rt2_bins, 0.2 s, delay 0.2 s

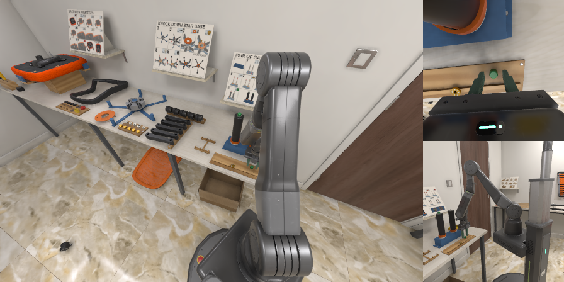R 399 268 29, 0 0 -100, 38 -93 0, 40. Base. Camera -114 61 744, 47 51 -72, 73 -68 0

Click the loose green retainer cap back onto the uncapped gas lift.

0 128 128 127 128 128 128 236 128 128 128
